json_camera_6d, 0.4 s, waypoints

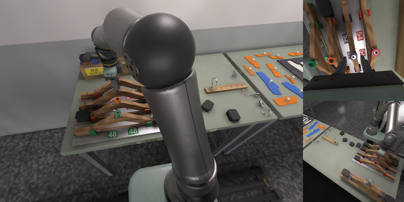R -169 -81 645, 0 62 79, -6 -79 62, 42. Base. Camera 627, 0 -62 -79
{"arm": {"position": [-0.169, -0.081, 0.645], "rotation": [-0.998, 0.045, -0.036, -0.058, -0.785, 0.617], "gripper": 0.042}, "base": [0.000, 0.000, 0.000]}

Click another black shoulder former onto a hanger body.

{"arm": {"position": [-0.117, -0.080, 0.645], "rotation": [-0.998, 0.046, -0.036, -0.058, -0.784, 0.617], "gripper": 0.074}, "base": [0.000, -0.001, 0.000]}
